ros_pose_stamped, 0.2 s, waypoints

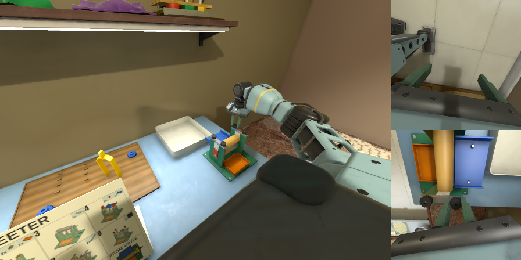R 496 -605 1019, 0 -1 -100, 96 27 0, 25. L 14 324 417, -1 0 -100, 2 100 0, 110. Base. Camera 102 -49 1446, 67 -46 -59, -57 -82 0
right_pose: {position: {x: 0.4961, y: -0.6053, z: 1.0191}, orientation: {x: 0.603, y: 0.797, z: -0.002, w: 0.002}}
right_gripper: {position: 0.0253}
left_pose: {position: {x: 0.0141, y: 0.3236, z: 0.4172}, orientation: {x: -0.009, y: -1.000, z: 0.002, w: 0.004}}
left_gripper: {position: 0.1100}
base: {forward: 0.0000, left: 0.0000, turn_left: 0.000}

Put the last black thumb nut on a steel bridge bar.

right_pose: {position: {x: 0.4956, y: -0.6043, z: 1.0135}, orientation: {x: 0.608, y: 0.794, z: -0.003, w: -0.001}}
right_gripper: {position: 0.0174}
left_pose: {position: {x: 0.0140, y: 0.3235, z: 0.4173}, orientation: {x: -0.009, y: -1.000, z: 0.002, w: 0.004}}
base: {forward: 0.0000, left: -0.0001, turn_left: 0.000}
